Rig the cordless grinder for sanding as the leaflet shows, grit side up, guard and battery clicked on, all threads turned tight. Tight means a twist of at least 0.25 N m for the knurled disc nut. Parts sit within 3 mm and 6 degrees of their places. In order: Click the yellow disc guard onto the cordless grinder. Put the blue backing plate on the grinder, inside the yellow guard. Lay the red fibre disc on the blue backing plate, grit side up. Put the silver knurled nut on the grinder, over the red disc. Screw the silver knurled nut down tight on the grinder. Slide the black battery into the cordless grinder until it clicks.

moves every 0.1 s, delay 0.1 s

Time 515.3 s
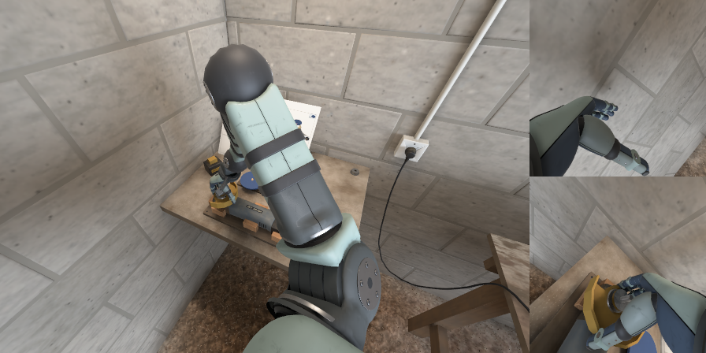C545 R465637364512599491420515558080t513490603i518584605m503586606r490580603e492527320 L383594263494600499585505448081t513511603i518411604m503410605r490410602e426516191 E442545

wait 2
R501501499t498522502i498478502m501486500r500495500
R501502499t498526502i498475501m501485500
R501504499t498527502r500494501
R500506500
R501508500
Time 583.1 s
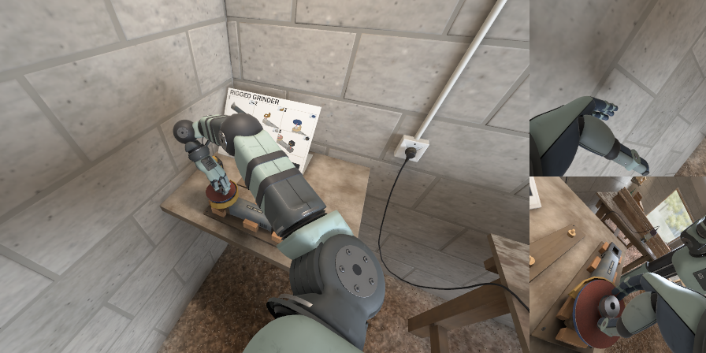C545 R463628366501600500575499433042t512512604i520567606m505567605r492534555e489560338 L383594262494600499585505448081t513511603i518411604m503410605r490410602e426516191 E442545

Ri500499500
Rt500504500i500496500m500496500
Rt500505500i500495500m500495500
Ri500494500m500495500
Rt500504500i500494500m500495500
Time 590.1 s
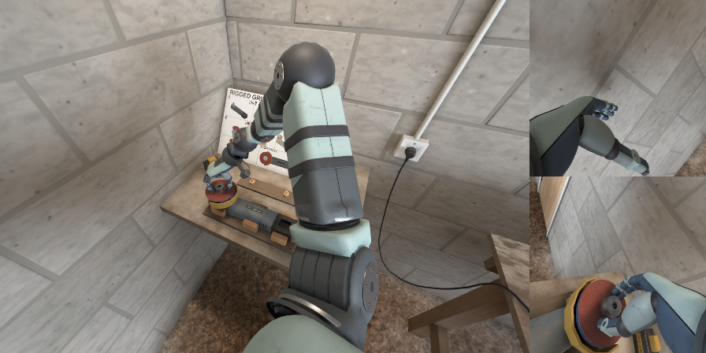C545 R463628366501600500401501486042t512512605i520566605m505567606r492534555e514530333 L383594263494600499585505448081t513511603i518411604m503410605r490410602e425516191 E442545

R501500498500442500500
R501499498500442500500
R501499498500442500500
R501499499500443500500e480539510
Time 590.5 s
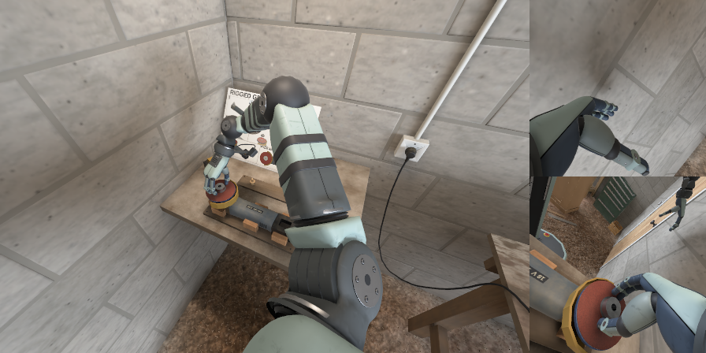C545 R463628366501600500445501416042t512512605i520566605m505567606r492534555e508545341 L383594263494600499585505448081t513511603i518411604m503410605r490410602e426516191 E442545

R501499499500443499500
R501498498500442499500
R501499497501443499500e466515490
R500499497500451500500e467502485
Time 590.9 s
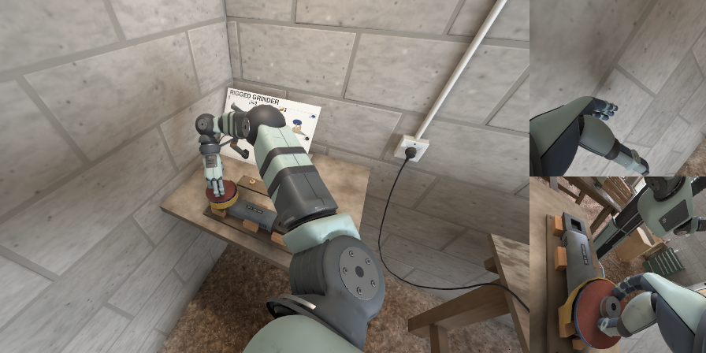C545 R463628366501600500525500403042t512512605i520566605m505567606r492534555e499559342 L383594262494600499585505448081t513511603i518411604m503410605r490410602e426516190 E442545

R500499498500462500500e472495484
R501498498500477500500
hold
hold
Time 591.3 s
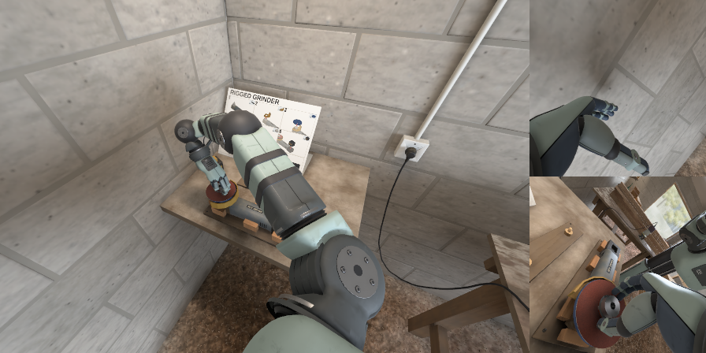C545 R463628366501600501573500432042t512512605i520566605m505567606r492534555e488558337 L383594263494600499585505448081t513511603i518411604m503410605r490410602e426516191 E442545

hold
hold
R501499498
hold
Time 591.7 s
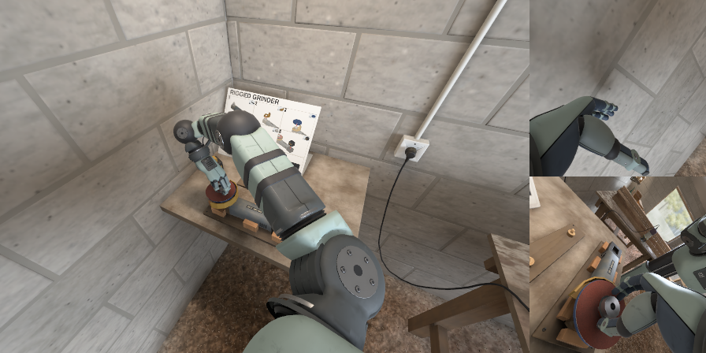C545 R463628366501600500574500433042t512512605i520566605m505567606r492534555e488558337 L383594262494600499585505448081t513511603i518411604m503410605r490410602e426516191 E442545

hold
Ri500499500m500499500
Rt500504500i500496500m500495500
Rt500505500i500495500m500495500
Rt500505500i500495500m500494500
Rt500505500i500495500m500494500
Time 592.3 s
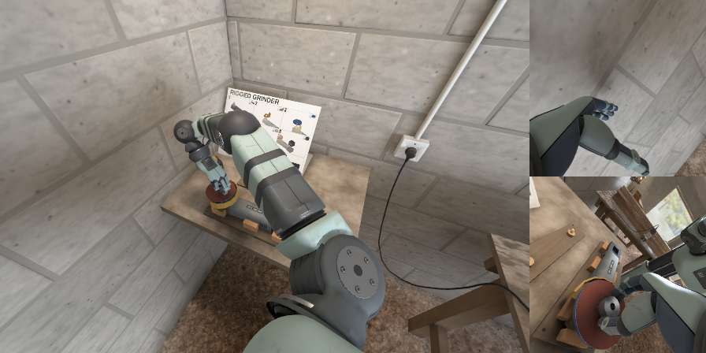C545 R463628366501600500574500432036t512515605i520563605m505563606r492534555e488558337 L383594262494600499585505448081t513511603i518411604m503410605r490410602e426516191 E442545

Rt500505500i500495500m500494500
Rt500499500i500495500m500494500
Rt500502500i500499500m500498500
Rt501508498i500498499m500497498
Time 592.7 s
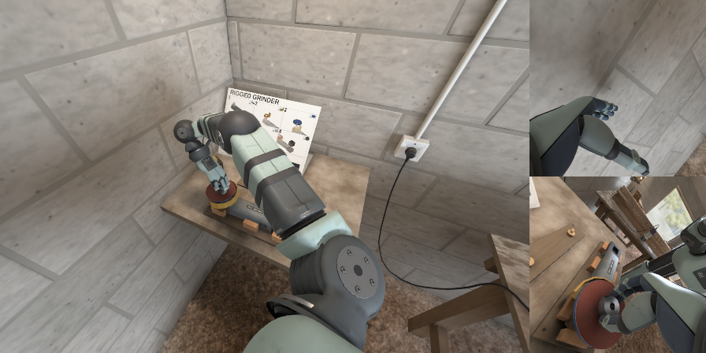C545 R463628366501600500574500432028t512517605i520558606m505557606r492534555e488557337 L383594263494600499585505448081t513511603i518411604m503410605r490410602e426516191 E442545

Rt501511498m500497498r500500498
Rt501511498i499496499m500496498
R501499499500508500500m500494498r500500498
R501499499501520500500t501511498i499495499m500493498r500500498
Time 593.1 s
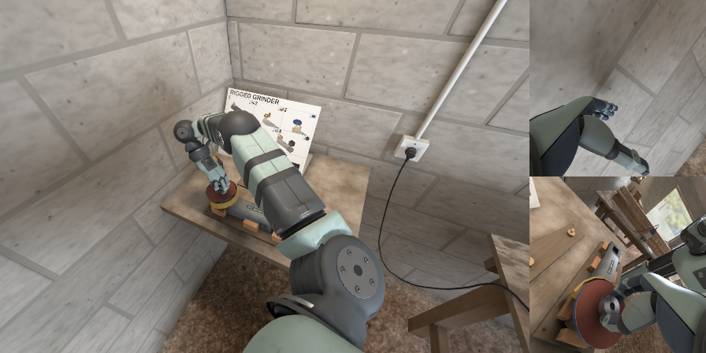C545 R463628366501600500574500432027t512518605i520558605m505558605r492534554e488558337 L383594263494600499585505448081t513511603i518411604m503410605r490410602e426516191 E442545

R501499498501537500500t502512498m500492498r500500498
R501499498501551500500t502513497i499494499m500492497r500500498
R501499499500559501500t502515497m500491497r500500498
R501499499500560501500t503516496r500500498
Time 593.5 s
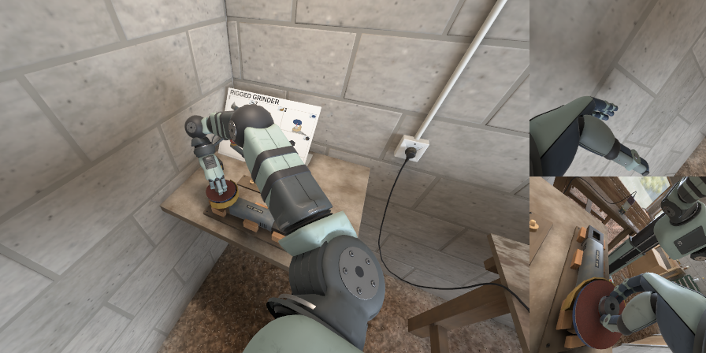C545 R463628366501600501534500406026t511518605i520557605m505558606r492534551e496555341 L383594262494600499585505448081t513511603i518411604m503410605r490410602e426516191 E442545

R501499499500561500500
R501499498500561500500r500501498
R501499498501561500500
R502499498501561500500
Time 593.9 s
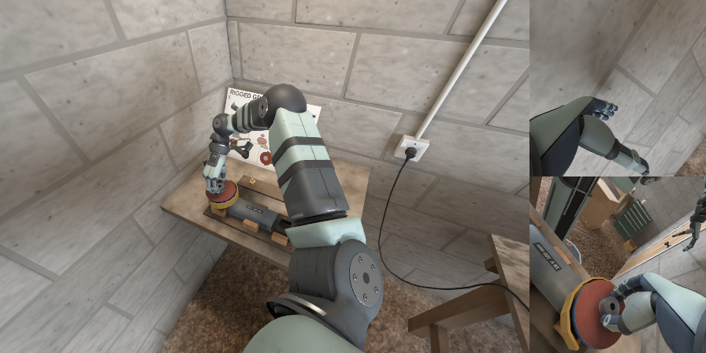C545 R463628366501600500450500413026t511519604i520557605m505558606r492534549e511545341 L383594262494600499585505448081t513511603i518411604m503410605r490410602e426516190 E442545

R502499498501561500500e531470485
R502499497500561500500t505515496i499494498m499490496r499501499
R502499497500561500500
R502500497500561499500
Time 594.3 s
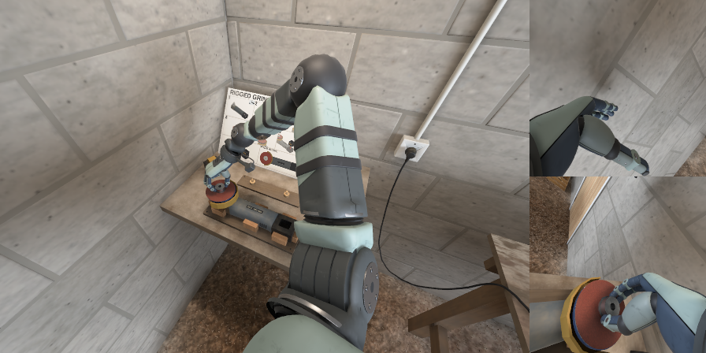C545 R462628366501600500401501483026t511519604i519557605m505558606r492535548e523533335 L383594262494600499585505448081t513511603i518411604m503410605r490410602e426516190 E442545

R502499497500559499500
R502499496500556499500
R502500496500553500500
R501500496501552500500
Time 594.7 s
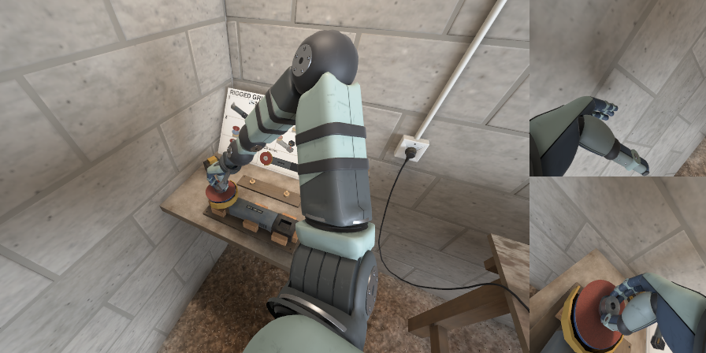C545 R463628366501600500422501562026t512520604i519558605m504559606r491536547e520524327 L383594262494600499585505448081t513511603i518411604m503410605r490410602e426516190 E442545

R501500496500552499500
R501500496500554499500t502513497i500491498
R500500497500557500500
R500500497500559500500
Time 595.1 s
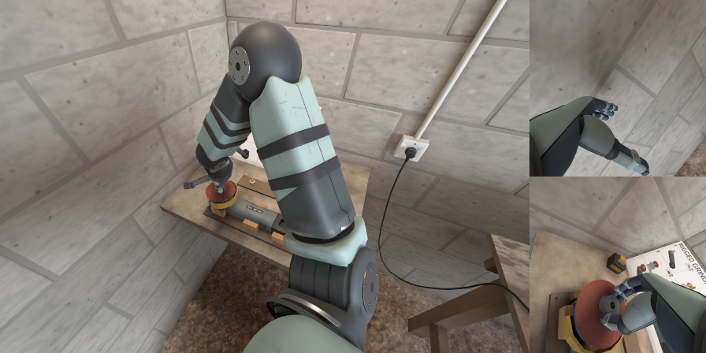C545 R463628366501600500486500599026t513520604i520559605m504559606r491536547e498522317 L383594262494600499585505448081t513511603i518411604m503410605r490410602e426516191 E442545

R500500497500560500500
R500499498500561500500
R500499498500562500500
R500499498500561500500
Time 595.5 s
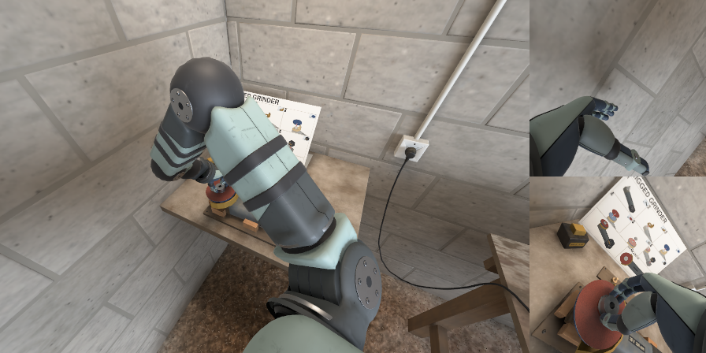C545 R463628366501600501565499576025t513519604i521557605m504558605r491536547e481531314 L383594263494600499585505448081t513511603i518411604m503410605r490410602e426516191 E442545

R500499499500561500500
R501500499500561501500
R500500499501559501500e480551506
R500499499501549501500
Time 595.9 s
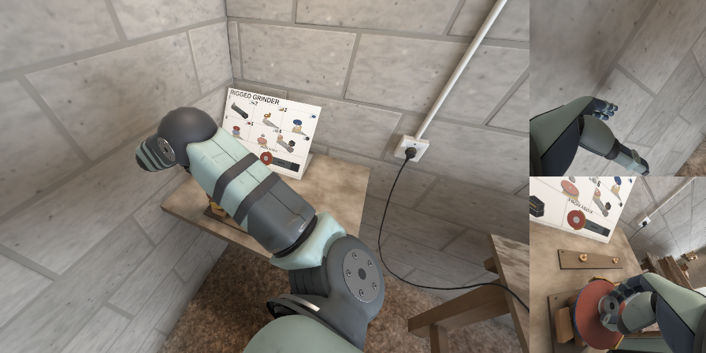C545 R463628366501600501600499497025t512519604i521557605m504557605r491536547e470549317 L383594263494600499585505448081t513511603i518411604m503410605r490410602e426516191 E442545

R500499499500536500500
R501499499499520500500
R501499499500507500500
hold
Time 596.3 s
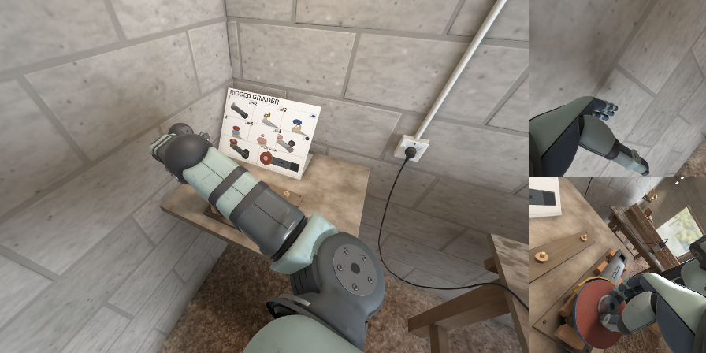C545 R462628365501600501583500445025t512519604i521557605m504557605r491536547e468560320 L383594262494600499585505448081t513511603i518411604m503410605r490410602e426516191 E442545

hold
R501499500500496500500t501512498i499495499m501493498
R501500500500490500500t500505499i499498499m500497499
R501500500500472500500t500499500i500500499m500501500
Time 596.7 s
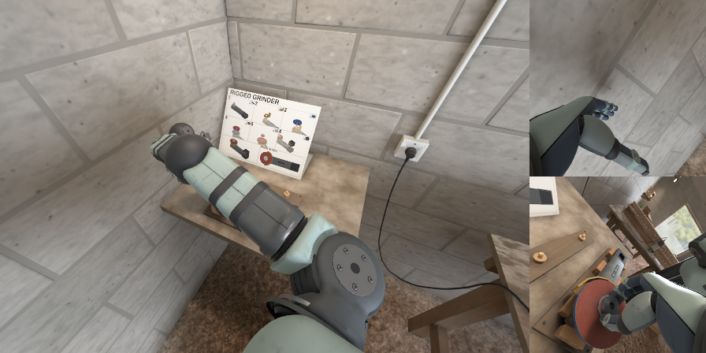C545 R462628366501600501584500445025t513519604i521557605m504557605r491536547e468560320 L383594263494600499585505448081t513511603i518411604m503410605r490410602e426516191 E442545

R502500499500454500500i500501500
R502500499500444500500t500499500m500501500
R501499499500441500500t500499500m500501500
R500499499500441500500t499497500i500502500m500503500
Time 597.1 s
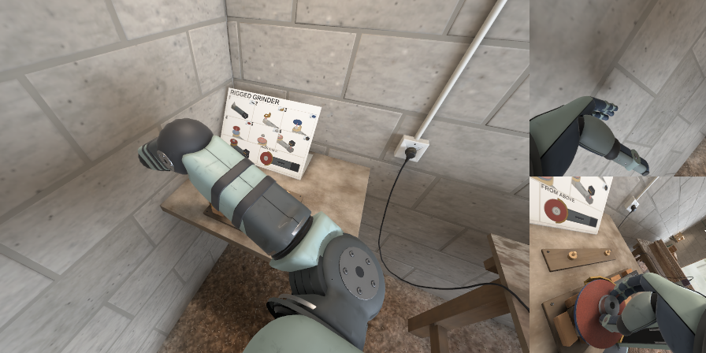C545 R463628366501600501600499498029t513517605i521559605m504559605r491536547e471549317 L383594263494600499585505448081t513511603i518411604m503410605r490410602e426516191 E442545

R500499499500441500500t500494500i500507500m500507500r500499502e521461489
R501500498500442500500t500495500i500508500m501507500r500499504
R501500498500442500500i499505500r500499504
R501500499500442500500r501499505
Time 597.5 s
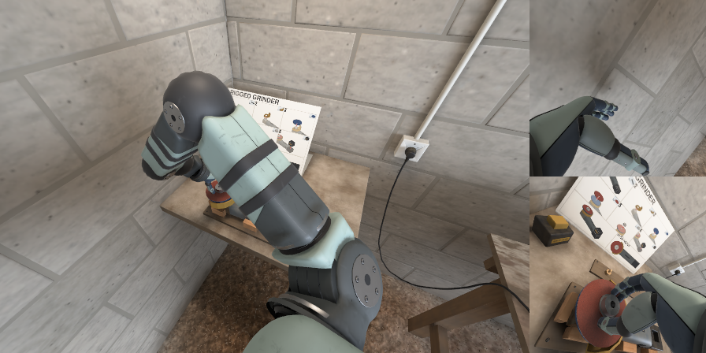C545 R463628366501600500567499574039t513513605i521565605m504565605r491535549e480531314 L383594263494600499585505448081t513511603i518411604m503410605r490410602e426516191 E442545

R502499500500443500500r501499504
R502499500500443501500t500501500i500499500r500499503
R502500500500442501500r500500502e543488516
R501500500500444500500e530493510
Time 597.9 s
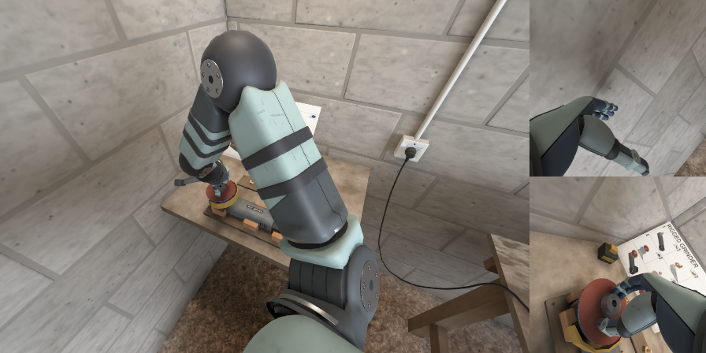C545 R463628366501600500491500600042t513512605i520567605m505567605r492534554e496522317 L383594263494600499585505448081t513511603i518411604m503410605r490410602e426516191 E442545

R501498500500446500500e525500512
R499498500500445500500
R500498500500443501500
R501499500500442501500
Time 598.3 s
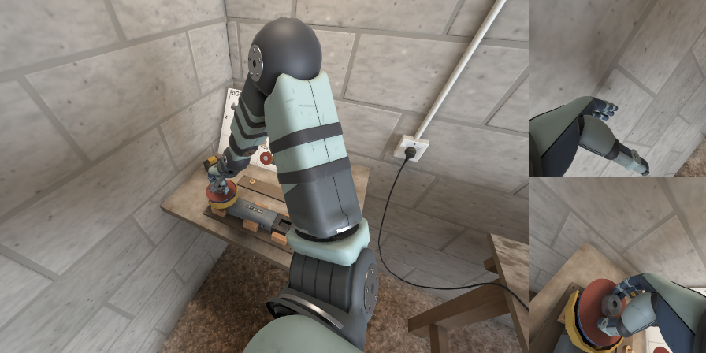C545 R463628366502600500422501563041t513513605i520566605m505567605r492534555e509521323 L383594263494600499585505448081t513511603i518411604m503410605r490410602e426516191 E442545

R501499500500441500500
R500499499500441500500
R499499499500441500500
R500499498500442500500
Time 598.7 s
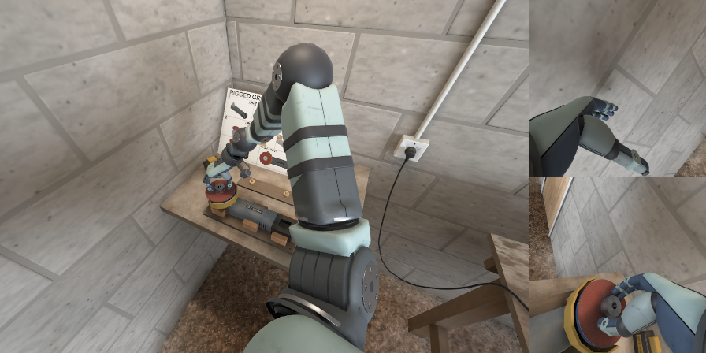C545 R463628366501600500401501484041t513513605i520566605m505567605r492534555e514531333 L383594263494600499585505448081t513511603i518411604m503410605r490410602e425516191 E442545

R501499498500442500500
R501499498500442500500
R501499499500442500500
R501499499500443499500e479539509
